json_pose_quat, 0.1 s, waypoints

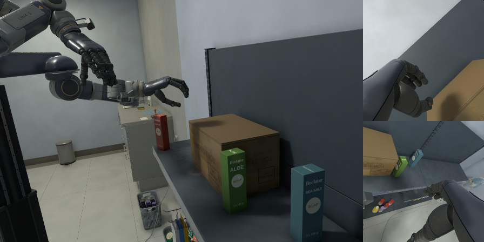R 423 66 399, 0 0 -100, 100 0 0, 96, tips 15 -12 123, 21 106 124, 4 106 125, -13 107 122, -28 104 102. L 525 346 295, 61 43 -67, -63 -25 -73, 30, tips 16 -27 123, 21 -70 125, 4 -73 125, -12 -73 122, -28 -75 109. Camera 984 -444 444, -49 84 -24, 87 49 -9
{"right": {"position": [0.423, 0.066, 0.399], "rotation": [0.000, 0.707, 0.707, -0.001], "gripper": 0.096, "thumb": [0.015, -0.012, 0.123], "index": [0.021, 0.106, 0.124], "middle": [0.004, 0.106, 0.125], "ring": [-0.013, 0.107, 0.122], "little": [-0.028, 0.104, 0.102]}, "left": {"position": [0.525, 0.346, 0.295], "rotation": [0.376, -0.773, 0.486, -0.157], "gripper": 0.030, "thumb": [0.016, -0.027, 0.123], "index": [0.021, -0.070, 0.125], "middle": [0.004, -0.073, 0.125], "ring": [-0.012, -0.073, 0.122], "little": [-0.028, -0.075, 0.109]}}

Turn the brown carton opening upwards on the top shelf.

{"right": {"position": [0.424, 0.067, 0.398]}, "left": {"position": [0.550, 0.303, 0.205], "rotation": [0.510, -0.749, 0.365, -0.211], "gripper": 0.036, "thumb": [0.015, -0.022, 0.124], "index": [0.021, -0.073, 0.125], "middle": [0.004, -0.072, 0.125], "ring": [-0.012, -0.072, 0.122], "little": [-0.028, -0.076, 0.109]}}
